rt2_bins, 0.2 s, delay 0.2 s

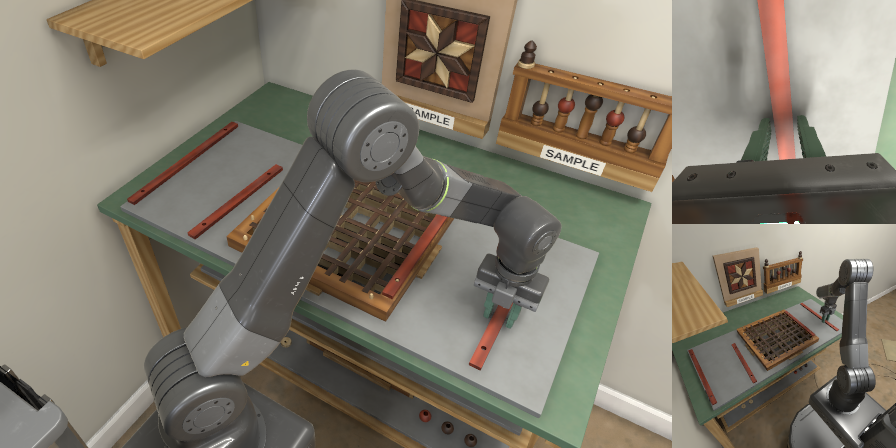R 498 -320 850, 0 0 -100, -1 -100 0, 32. Base. Camera -165 -384 1661, 61 39 -69, 53 -85 -1

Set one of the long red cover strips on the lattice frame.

0 128 128 128 128 128 128 245 128 128 128
